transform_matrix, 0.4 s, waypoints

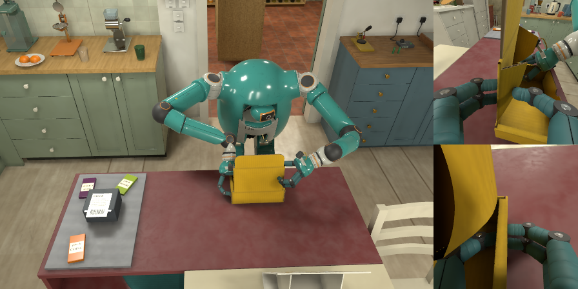R 556 -167 21, 72 2 -69, 2 -100 -1, 5, tips 0 -14 129, 12 9 130, -12 7 130. L 582 6 145, 14 -90 -42, -99 -15 0, 16, tips 0 18 129, 12 -16 130, -12 -16 131. Base. Camera 1515 -277 1113, -76 4 -64, 5 100 0
right matrix: 0.695 0.023 0.719 0.556 0.011 -1.000 0.021 -0.167 0.719 -0.007 -0.695 0.021; gripper: 0.005; thumb: 0.000 -0.014 0.129; index: 0.012 0.009 0.130; middle: -0.012 0.007 0.130
left matrix: 0.060 -0.989 0.137 0.582 -0.419 -0.150 -0.895 0.006 0.906 -0.004 -0.423 0.145; gripper: 0.016; thumb: 0.000 0.018 0.129; index: 0.012 -0.016 0.130; middle: -0.012 -0.016 0.131
base: 0.000 0.000 0.000

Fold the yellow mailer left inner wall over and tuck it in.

right matrix: 0.689 0.018 0.724 0.557 0.013 -1.000 0.012 -0.167 0.724 0.001 -0.690 0.016; gripper: 0.000; thumb: 0.000 -0.006 0.124; index: 0.012 0.002 0.127; middle: -0.012 0.002 0.128
left matrix: 0.068 -0.988 0.136 0.588 -0.419 -0.152 -0.895 -0.008 0.905 0.004 -0.425 0.144; gripper: 0.007; thumb: 0.000 0.015 0.127; index: 0.012 -0.008 0.129; middle: -0.012 -0.009 0.129
